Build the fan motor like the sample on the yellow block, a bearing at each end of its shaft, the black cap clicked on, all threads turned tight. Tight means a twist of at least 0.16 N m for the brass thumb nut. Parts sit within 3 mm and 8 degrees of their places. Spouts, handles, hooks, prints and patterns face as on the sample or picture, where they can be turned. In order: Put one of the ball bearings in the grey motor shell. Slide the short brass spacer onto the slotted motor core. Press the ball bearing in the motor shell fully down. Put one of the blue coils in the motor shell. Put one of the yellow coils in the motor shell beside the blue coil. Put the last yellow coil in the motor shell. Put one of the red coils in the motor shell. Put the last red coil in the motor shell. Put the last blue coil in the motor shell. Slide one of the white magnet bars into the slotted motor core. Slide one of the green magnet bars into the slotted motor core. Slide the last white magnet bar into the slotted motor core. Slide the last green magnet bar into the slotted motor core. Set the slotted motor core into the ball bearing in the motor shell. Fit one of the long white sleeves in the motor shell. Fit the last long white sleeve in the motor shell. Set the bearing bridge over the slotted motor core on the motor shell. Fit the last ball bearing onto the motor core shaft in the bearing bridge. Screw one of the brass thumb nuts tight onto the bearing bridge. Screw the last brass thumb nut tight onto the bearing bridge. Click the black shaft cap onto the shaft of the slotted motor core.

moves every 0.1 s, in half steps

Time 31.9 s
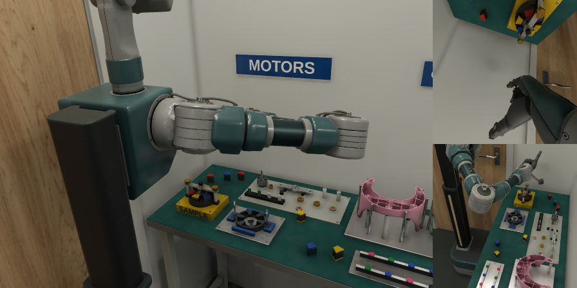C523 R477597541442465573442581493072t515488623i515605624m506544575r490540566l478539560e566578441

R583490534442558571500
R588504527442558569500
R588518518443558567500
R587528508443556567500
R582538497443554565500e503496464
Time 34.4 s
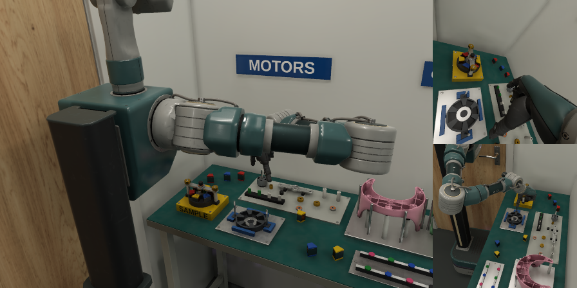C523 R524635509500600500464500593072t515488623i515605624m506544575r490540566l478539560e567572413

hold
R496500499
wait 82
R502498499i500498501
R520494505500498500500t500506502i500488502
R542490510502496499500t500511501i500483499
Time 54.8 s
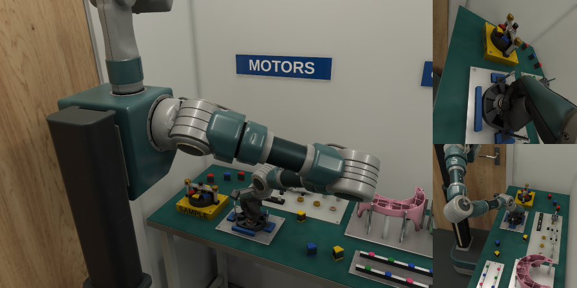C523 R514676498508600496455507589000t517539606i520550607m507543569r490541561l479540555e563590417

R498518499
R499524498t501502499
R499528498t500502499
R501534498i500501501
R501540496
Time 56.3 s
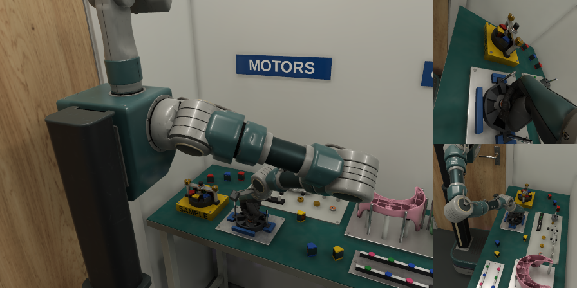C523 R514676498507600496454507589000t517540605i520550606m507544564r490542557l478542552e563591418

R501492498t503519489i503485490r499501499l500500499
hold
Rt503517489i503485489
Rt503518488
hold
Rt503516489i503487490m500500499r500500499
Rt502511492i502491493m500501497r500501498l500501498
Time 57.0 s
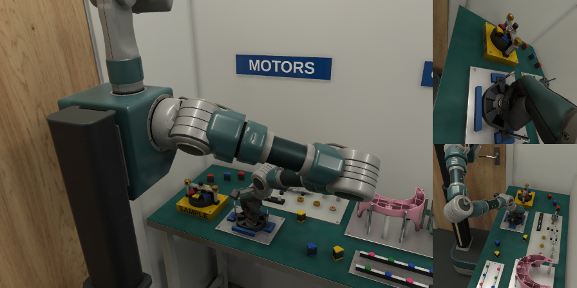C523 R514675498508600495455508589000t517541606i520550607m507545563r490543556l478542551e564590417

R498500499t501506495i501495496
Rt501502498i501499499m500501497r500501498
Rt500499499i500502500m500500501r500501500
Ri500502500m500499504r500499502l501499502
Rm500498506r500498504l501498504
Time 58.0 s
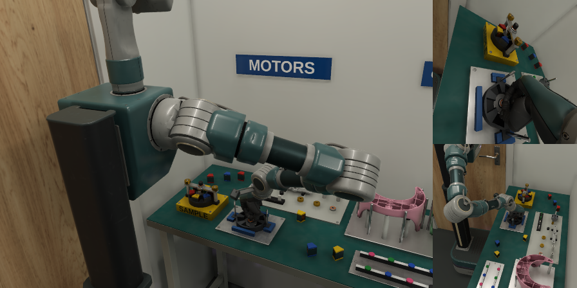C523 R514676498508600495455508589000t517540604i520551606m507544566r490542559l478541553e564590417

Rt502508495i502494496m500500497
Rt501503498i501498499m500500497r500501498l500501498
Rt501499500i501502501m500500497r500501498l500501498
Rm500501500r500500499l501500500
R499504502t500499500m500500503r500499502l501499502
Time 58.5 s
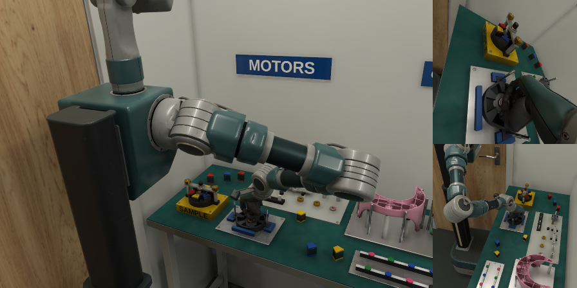C523 R514676498508600495455508589000t517539605i520552606m507545563r490543556l478542551e563590417

R499512504t500503499i500498499m500500505r500498503l501498503
R499516504t501510494i501491495r500499503
R497512503t502512493i502491495m500500499r500501499l500500499
R498512501t503517490i503487492
R501512498t503517490m500500497
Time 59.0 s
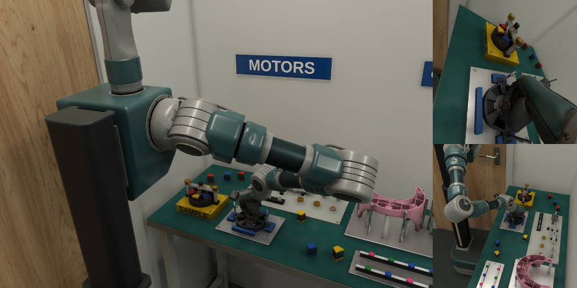C523 R513677499508600496454507589000t517539604i520550605m507544565r490543557l478541552e563591418

R503512495t503518490i503486491r500500499l500501499
R505512495m500501499
Rt503518490r500500499
R506512498i503485491
R506512500t503518490m500500499
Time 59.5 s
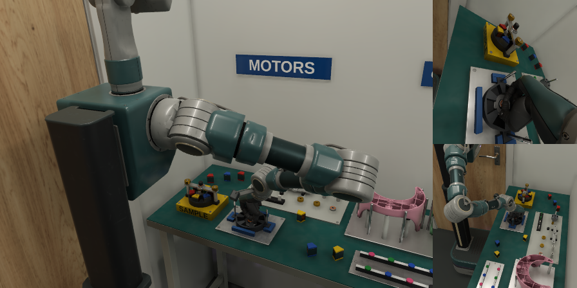C523 R514676498507600496454507589000t517540604i520550606m507545563r490543556l478542551e563591418

R505512503i503485490
R504516501t503519489i503484490
R504524499
R503530497
R503538497
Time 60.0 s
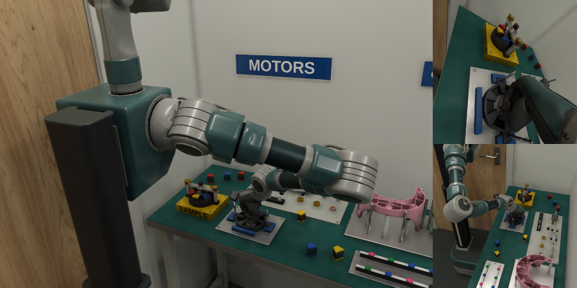C523 R513676499507600498454505589000t517540604i520549605m507545562r490543556l478542551e563591418

R505546497
R505552497
R505556497
Rt503520491i503486492
R502502506500500500500t503521492
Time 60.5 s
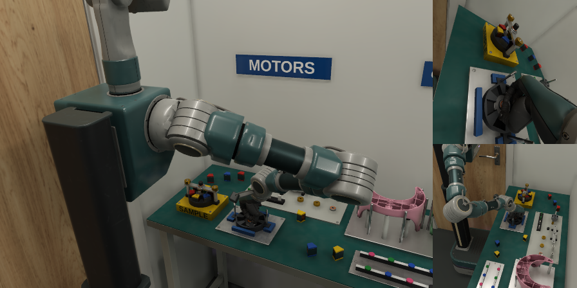C523 R513677499507600499454504589000t517538603i520549604m507545562r490543556l478542551e563592418

R502502506
Rt503520490
Ri504485488
Rt504519488
hold
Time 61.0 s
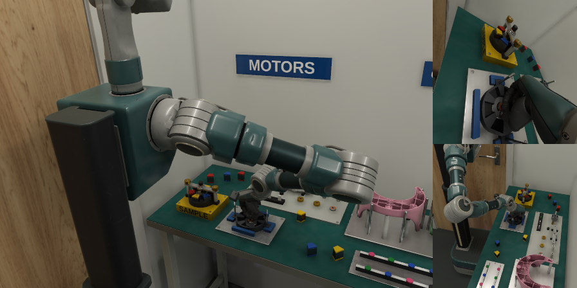C523 R513676500507600500454504589000t517540605i520550607m507545562r490543556l478542551e563591418

R501508498
R501506498t504518488
R499504498i504486489
R499502498
R500498500t503516488i504487489
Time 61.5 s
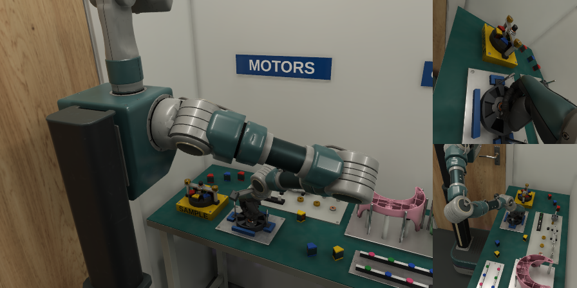C523 R513676500507600499454504589000t517540606i520550607m507545562r490543556l478542551e563591418

R505484511498504501500t502509492i502494493m499500502r500499502l500499501
R512466528500510500500t501496499i500509499m499499507r500499504l501499503
R520460551501520502500t500485500i498519502m499499507r500498508l501497506
R529462569501530502500t500483502i498519503m500499509l501498507
R538470581501538502500t499487502
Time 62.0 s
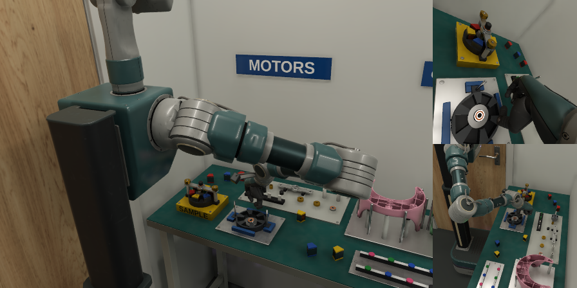C523 R519668512505600498470504595014t517527605i518568608m506544571r490541564l479539558e563591422

R540478589501544504500t500495501i499504500m500500504r500500502
R542490590501548504500t500500501m500500502r500500502l500500501e490526554
R542498590502548501500i500499500l500500501e485528562
R542506590502546501500t500501500i500499500
R539512587502544501500t500501500i500499500
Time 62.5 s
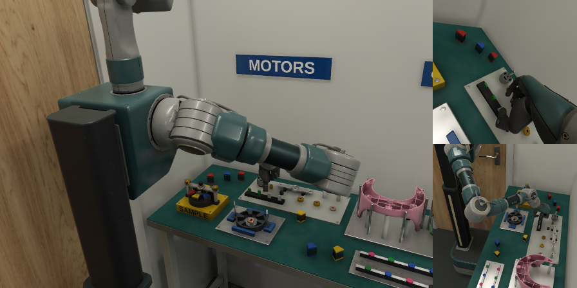C523 R531667536501600497512503599016t517525606i517569608m506544574r490540566l479539560e560599437

R537518577504536501500i500499500
R532520568504528499500t500501500i500499500
R524520554502520499500i500499500
R517516541502514499500t500501500i500499500
R509510520i500499500
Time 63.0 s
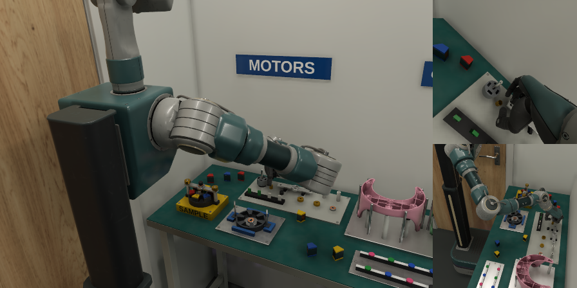C523 R538672552499600498533502594014t517526606i517568608m506544574r490541566l479539560e554605450

R502502506
hold
hold
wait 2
R499500498
hold
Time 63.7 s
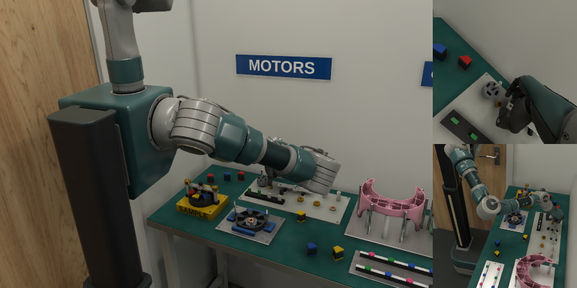C523 R538672552500600499533501594014t517527606i517567608m506544574r490541566l479539560e553606451

hold
hold
R496508499
R494516502502500499500
R494522502
R498522501
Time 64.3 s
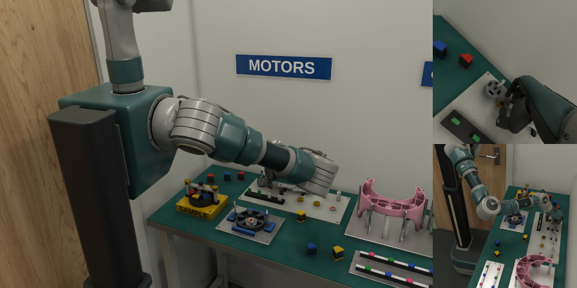C523 R538675552500600499533501595014t517527606i517567608m506544574r490541566l479539560e552607451

R498518499
R498512499
R498506499
hold
hold
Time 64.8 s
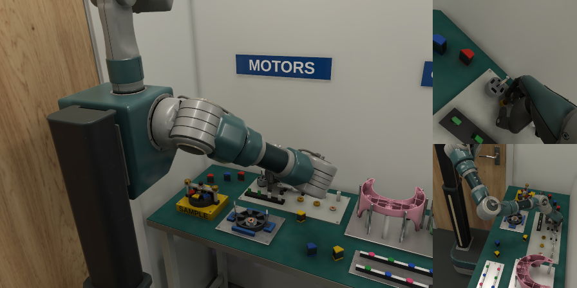C523 R538679552500600500533500595014t517527606i517567608m506544574r490541566l479539560e551608451

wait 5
Rt500504500i500495500
hold
Ri501495500
Rt501502500i501495500
Rt501502500i501495500
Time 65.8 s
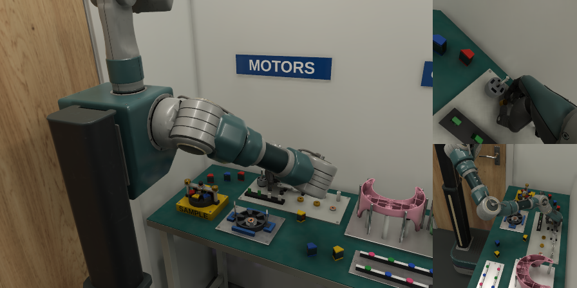C523 R538679552500600500533500595006t518531607i518561608m506544574r490541566l479539560e551608451

Rt500502500i500495500
Rt499503500i500495500
Rt500503500i501495500
Rt500501499i500498499m500500499
Rt501503497i501497497m500500497r500500497l500501498
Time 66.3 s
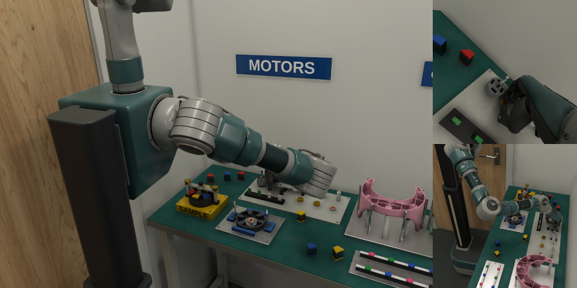C523 R538678552500600500533500595003t517532607i519557609m506544574r490541566l479539560e551608451

R498486499i501496496l501500497
R498462499t501505498i501494498m500500497l501501497e513480501
R496436501t500504499i501494498m500500497r500500497l501501497e518470499
R496420501m500500497e520466499
R487420507m500500497r500500497l500500498
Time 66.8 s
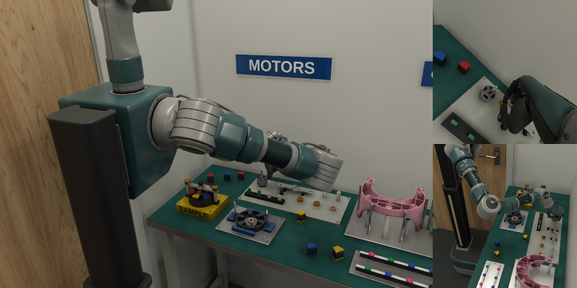C523 R538665553500600500533500594002t518534606i519557609m506544569r490541561l479540555e555603451

R472434520m500500497r500500497l500500498
R462462529
R464490530m500500497r500501497l500501498
R474506519
R486504508m500500497l500501498
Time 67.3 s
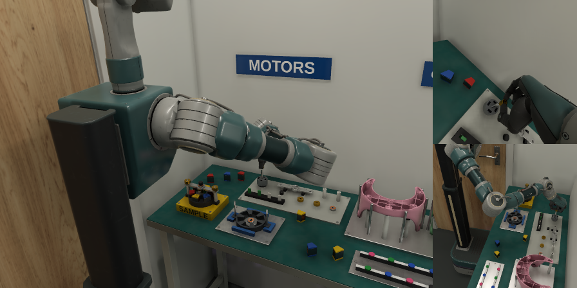C523 R530659559500600499533501594002t518534606i519557609m506544565r491541558l479541552e553602458

Rm500501498r499501498
hold
hold
R498502499
R498506501502500501500
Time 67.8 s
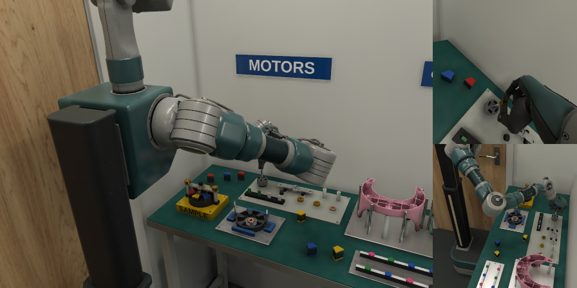C523 R530659559500600500533500594002t518534606i519557609m506545563r490542556l478541551e552603458

R500508500504500501500
R499508498
R498510499
R498510499
R498510499
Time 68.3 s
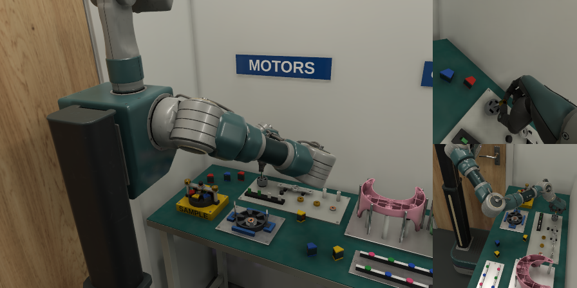C523 R531662559499600501533499594002t518534606i519557609m506545563r490542556l478541551e552604457

R498510499
R496510499
R498508499
R498508501
R500510500
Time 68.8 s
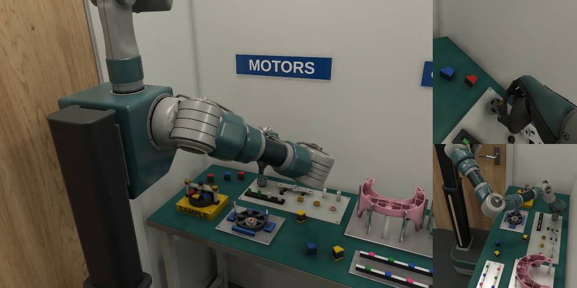C523 R531665559499600501533499594002t518534606i519557609m506545563r490542556l478541551e551605457

R498510499
R498510499
R498508499
R498508499
R498510499
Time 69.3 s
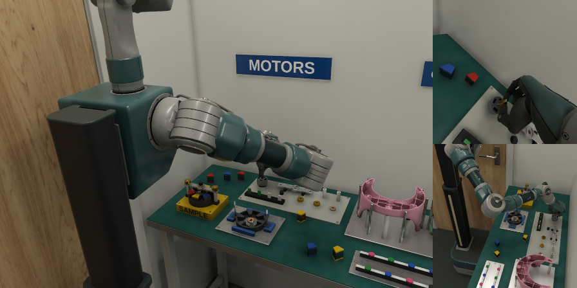C523 R531668559499600501533499594002t518534606i519557609m506545563r490542556l478541551e550606457

R498510499
R498508499
R498508499
R498510501
R498510501
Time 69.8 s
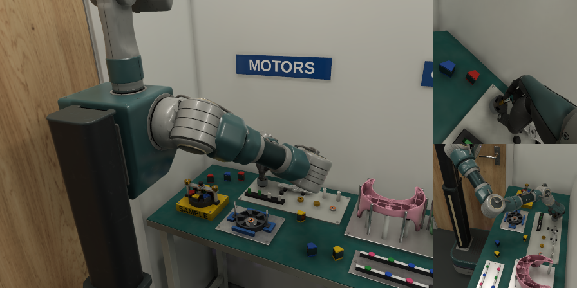C523 R531670559499600501533499594002t518534606i519557609m506545563r490542556l478541551e550607457

R498506499
hold
R498502499
hold
hold
R498500499t500502499i500497498
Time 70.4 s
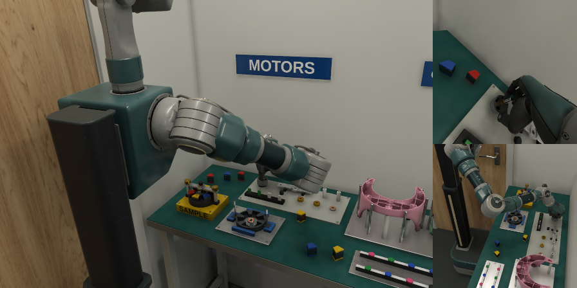C523 R531671559499600502533499594002t518534606i519557608m506545563r490542556l478541551e549608457

R498496499t500500501i500499500
R498494499t500499500i500501500
R498488499t500498500i500502500
R498470499t500497500i500502499e511482503
R498450499t500496501i500503500
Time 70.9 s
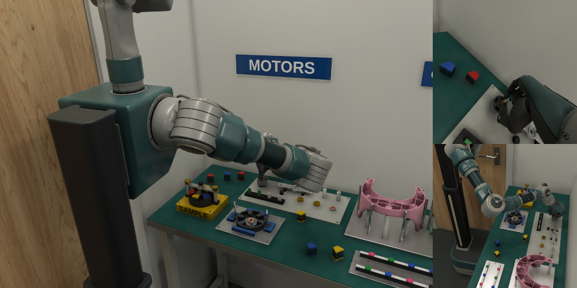C523 R531668559499600501533499595005t518531607i519559608m506545563r490542556l478541551e550606457

R496436493t500496500i500506500m500499504r500500503l500499502
R492434477t500499499i499505500m500500506r500499504l500498505
R483452444498502501500m500500506r500498508
R477478413m500500506
R472494396498504501500m500499505l501500502
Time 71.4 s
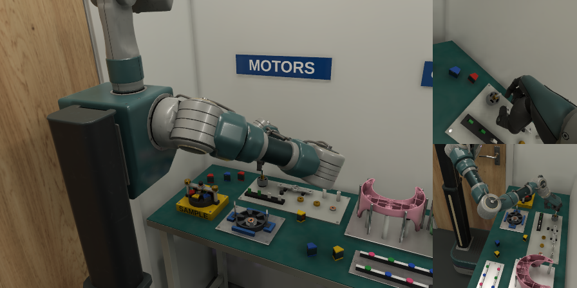C523 R528655548499600501534499594010t518529606i518565608m506544570r490540563l478539556e556602449

R470498392498504501500m500499504r500500502l501500502e522488426
R470500394498504499500r500500502e519486429
R471504396498504499500l500500502e514486428
R471512396498506501500e510488427
R471520398498504501500e506488430
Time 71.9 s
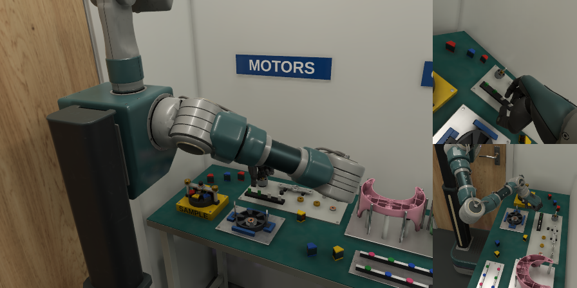C523 R521656520500600501538499592010t518529606i518565608m506543574r490540566l478539559e560599429

R476528407498504501500e502490437
R479530421
R481528437498502499500
R485522452
R491512473
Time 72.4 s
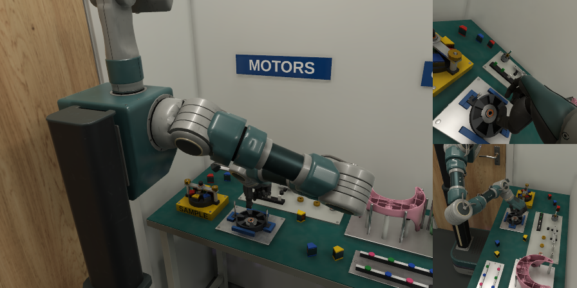C523 R516662500500600500540500592010t518529606i518565608m506543574r490540566l478539559e560597416

hold
hold
hold
hold
hold
Rt513507503i499508503m500501506r500500501l501500501
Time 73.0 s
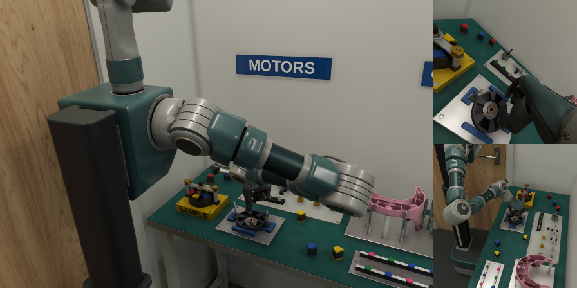C523 R516663499500600499540501592010t518529606i518565608m506543574r490540566l478539559e560597415

Rt535523500i499532510m498510531r500501517l501498505
Rt546541489i502558503m497552551r497527548l497506529
Rt536553475i506565487m498596531r493579546l487540544
Rt508555467i508546480m500596500r493598517l478576525
Rt489540474i508522485r496576488l482576499
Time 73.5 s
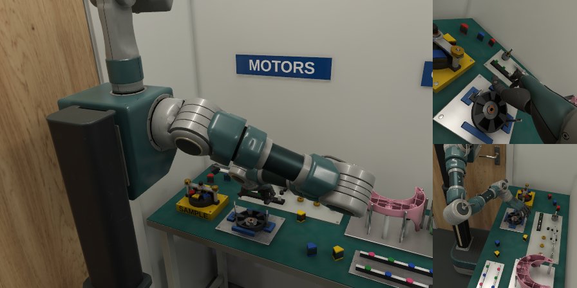C523 R516663499500600499540501592034t570583587i522635604m503629620r484607620l464573605e560597416

Rt494518484i505504497r499533482l494543487
Rt499500500i499488511m500501500l499511492
Rt498485510i491460526m499464518r501482512l500495504
Rt487471516i490430526m500414507r504430513l506463513
Rt474460510i495423514m502405471r507404480l516429495
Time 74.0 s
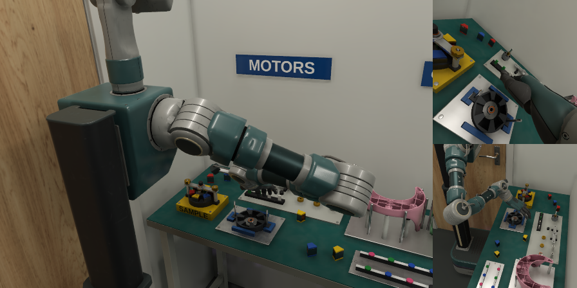C523 R516663500500600499540501592003t556589585i517605624m503610625r484615617l459607598e560597416

Rt467457497i500444501m503434453r506424454l518431467
Rt475469494r504467452l507459459
Rt485483495i500491497r501495476l504489473
Rt493496496i500495499m500499493r500500492l504499493
R498502499t497497498r500500497l502500495
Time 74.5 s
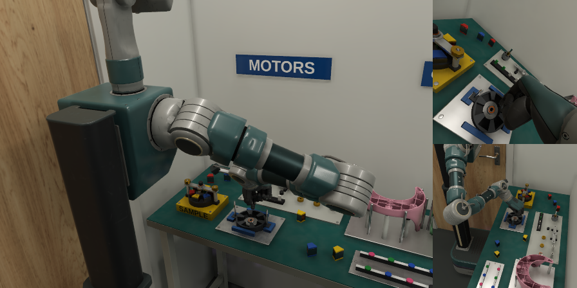C523 R516663499500600499540501592000t523546582i517549624m506544578r490540568l476538564e560597415

R495518497t498498498i500499500
R495534495r500500499
R492536494
R495528495502502499500
R495518497
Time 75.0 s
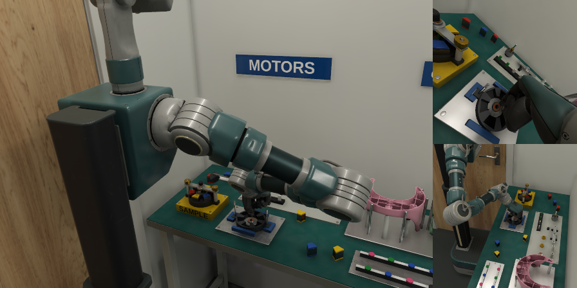C523 R515670499500600500541500591000t521545580i517548625m506544574r490540566l478538560e559600415

R498512499
R498508499
R497506497
R495506497
R495506497
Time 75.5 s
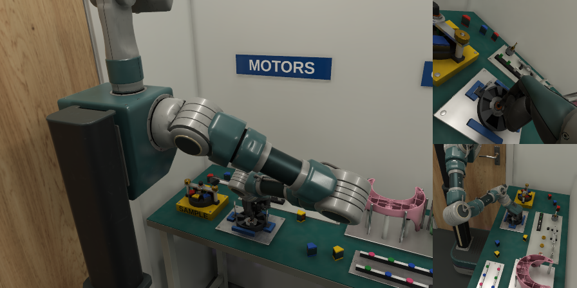C523 R515672498500600500541500591000t521545580i517547624m506544574r490540566l478538560e558601415

R495508495
hold
R495510495
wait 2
R495516495496500501500
R495520495
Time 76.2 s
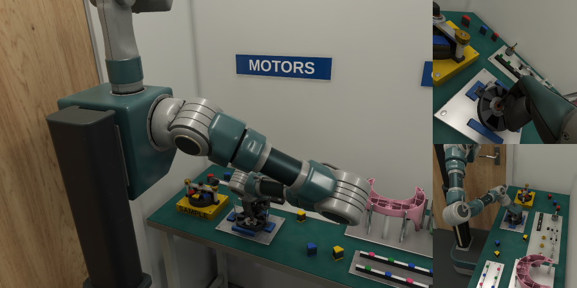C523 R515672498500600501541499591000t521545580i517547624m506544574r490540566l478538560e558602415

R494524493496498501500
R494530493
R494532491
R491534490494500502500
Ri499506502
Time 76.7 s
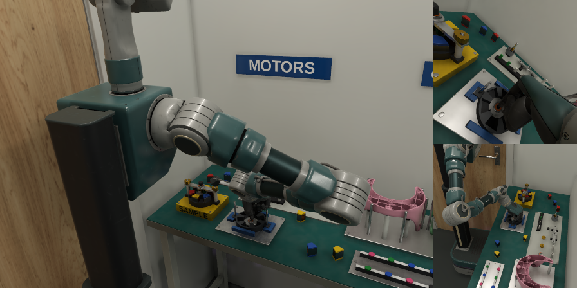C523 R516672499500600501540499591000t521544580i518543623m506544574r490540566l478538560e558602415

Ri499507502
Ri499508503
hold
Ri499509503
hold
